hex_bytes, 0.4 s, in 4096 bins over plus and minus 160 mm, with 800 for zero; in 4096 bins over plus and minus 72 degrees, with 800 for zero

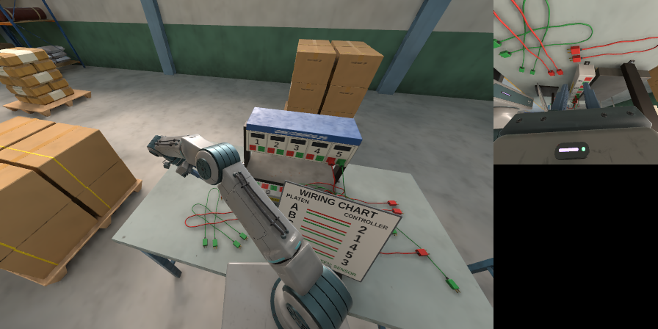R -202 579 518, 65 76 0, 0 0 100, 29. Base. Camera 765, 0 70 71, 100 0 0

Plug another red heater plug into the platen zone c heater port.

80B7F97FB800800800BCC7FF8006F1
